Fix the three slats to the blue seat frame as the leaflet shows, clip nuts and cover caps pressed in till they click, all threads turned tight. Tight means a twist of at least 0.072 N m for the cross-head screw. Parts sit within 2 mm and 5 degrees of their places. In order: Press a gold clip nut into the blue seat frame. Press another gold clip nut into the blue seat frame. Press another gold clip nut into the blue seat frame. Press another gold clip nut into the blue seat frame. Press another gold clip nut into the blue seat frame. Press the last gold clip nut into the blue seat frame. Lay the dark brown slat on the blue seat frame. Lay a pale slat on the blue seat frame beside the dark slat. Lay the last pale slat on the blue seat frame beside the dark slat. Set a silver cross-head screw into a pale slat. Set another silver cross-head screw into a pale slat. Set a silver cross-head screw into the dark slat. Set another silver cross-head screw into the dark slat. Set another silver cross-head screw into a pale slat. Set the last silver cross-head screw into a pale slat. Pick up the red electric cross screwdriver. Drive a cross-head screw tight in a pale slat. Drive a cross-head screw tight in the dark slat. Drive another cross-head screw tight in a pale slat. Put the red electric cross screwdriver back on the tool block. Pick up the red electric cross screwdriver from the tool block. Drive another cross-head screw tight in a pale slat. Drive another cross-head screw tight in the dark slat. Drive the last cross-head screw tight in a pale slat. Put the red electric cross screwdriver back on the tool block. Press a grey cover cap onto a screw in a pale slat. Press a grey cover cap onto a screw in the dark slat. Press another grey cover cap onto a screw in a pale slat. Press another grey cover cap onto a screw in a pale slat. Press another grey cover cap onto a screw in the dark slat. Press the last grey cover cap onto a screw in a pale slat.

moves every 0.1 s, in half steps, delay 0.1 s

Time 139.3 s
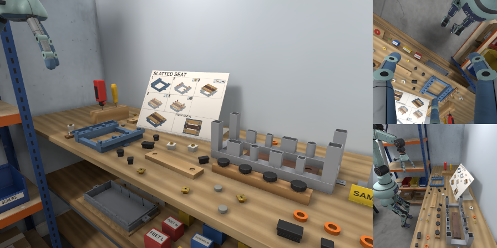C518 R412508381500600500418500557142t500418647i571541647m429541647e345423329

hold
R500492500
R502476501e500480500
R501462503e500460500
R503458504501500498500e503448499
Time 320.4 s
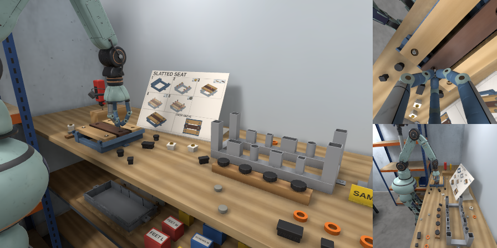C518 R432569460500600500541500591004t500491646i509506646m492505645e406431424

R497508496
R500508500
R504508500
R506508501
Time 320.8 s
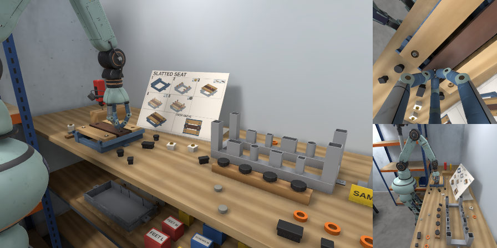C518 R431571460500600500541500591004t500491646i510505646m492505646e406432425

R506508501i489495494m509495495
R502508501
R500508500
R498510499498500499500
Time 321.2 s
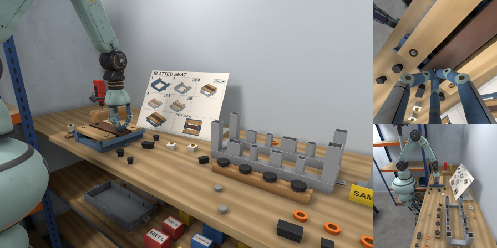C518 R432573460500600500541500591004t500491646i510506646m492505646e408434426

R498510499t500505498i492496496m507497497
Rt500502499i497498499m502499499
R500502500t500499500i501500500m499500500
Rt500497500i503501500m498501500
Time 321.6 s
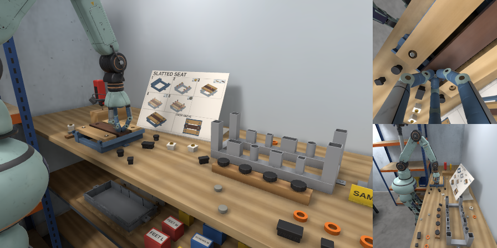C518 R432574460500600499541500591005t500490646i510506646m491505646e408434427

hold
hold
Rt500499500i502501500m498501500
R500498500t500499500
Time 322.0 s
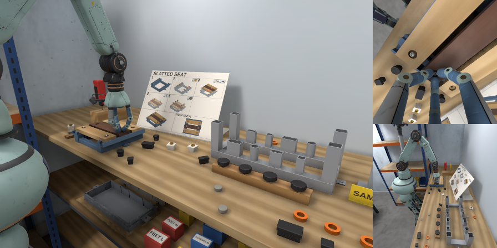C518 R432574460500600499541500591010t500487646i512507646m489506646e408434427

Ri501501500
R500496500t500498500m499501500
R500494500m499501500
Rt500498500m498501500
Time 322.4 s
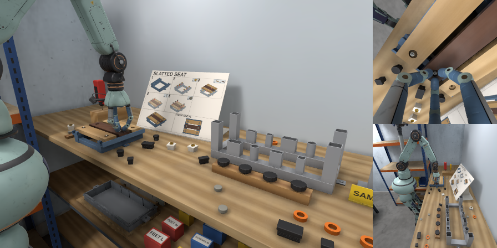C518 R432573460500600499541500591013t500486646i513508646m488507646e408434427

hold
Rt500499501
hold
R499496502
R493482505
R484470514
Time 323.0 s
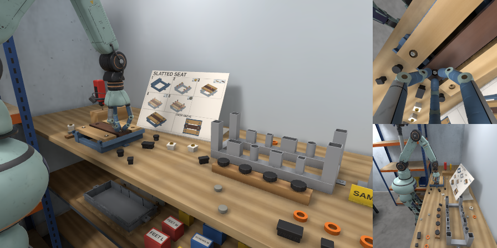C518 R432572460500600499541501591016t500484647i513508646m486508646e406433426

R464470531
R443480550
R425490568500502500500
R412496581
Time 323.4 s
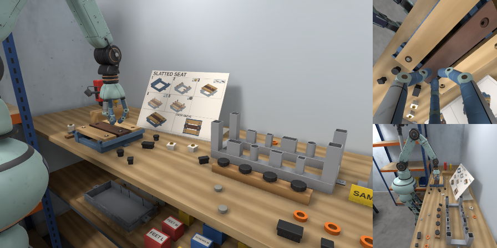C518 R423567468500600499541500591016t500484647i513508646m486508646e399431428

R405498586502502501500
R405500586
R407504583501502503500
R409512582501504503500
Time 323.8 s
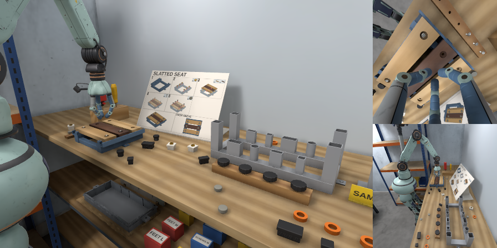C518 R403567487501600500542500591016t500484647i513508646m486508646e390435437

R422526570
R439540554
R461544536
R478542520
